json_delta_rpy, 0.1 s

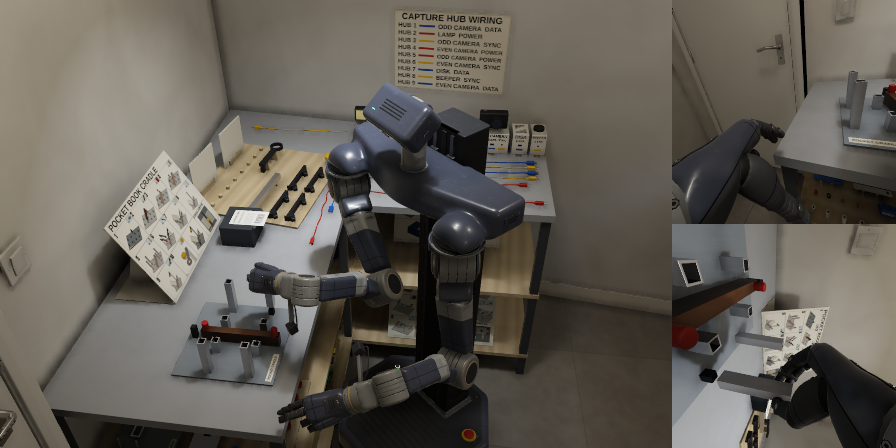R 390 -172 138, -46 -70 -54, 79 -61 11, 15, tips 15 31 124, 23 61 125, 6 61 125, -10 43 56, -22 42 51. L 501 175 38, 15 -58 -80, -95 15 -28, 96, tips 15 12 123, 23 -106 124, 6 -106 125, -10 -40 66, -21 -39 60. Base. Camera 925 1011 1260, -44 -67 -60, -82 57 -5

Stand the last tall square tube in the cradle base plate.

{"right": {"position": {"x": -0.1, "y": 0.0, "z": -0.5}, "grip": 0.00}}
